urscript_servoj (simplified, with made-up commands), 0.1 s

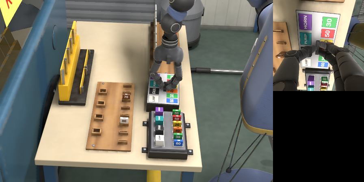R joints 131 11 -113 133 -53 20 24, 474 61 66, 0 0 -100, -99 -11 0, 6, tips 0 -18 176, 15 10 177, -15 10 178. Torso joints 505. Camera 387 1488 1067, 11 -80 -59, -99 -16 3
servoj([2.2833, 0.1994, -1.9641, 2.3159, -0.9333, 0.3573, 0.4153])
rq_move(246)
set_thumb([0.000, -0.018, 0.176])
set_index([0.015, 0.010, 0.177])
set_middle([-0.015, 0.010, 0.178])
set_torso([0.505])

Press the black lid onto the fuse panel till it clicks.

servoj([2.3067, 0.2055, -1.9576, 2.3147, -0.9296, 0.3829, 0.4154])
rq_move(255)
set_thumb([0.000, 0.015, 0.157])
set_index([0.015, -0.014, 0.164])
set_middle([-0.015, -0.015, 0.164])
set_torso([0.504])
